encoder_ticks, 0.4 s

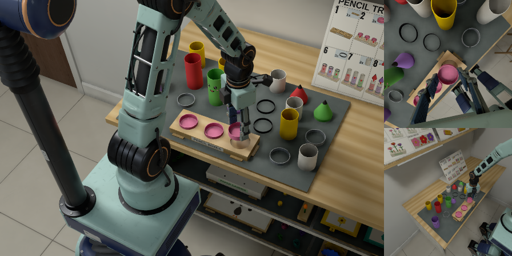R joints 6 20 -6 130 5 30 19, 384 -69 94, 0 1 -100, -58 -82 -1, 58. Torso joints 339. Base. Camera -486 -511 1189, 55 38 -74, 50 -86 -8
2112,2279,1977,3523,2107,2395,2267,58,339,0,0,2048

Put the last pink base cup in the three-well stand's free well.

2121,2310,1978,3525,2108,2361,2253,55,339,0,0,2048
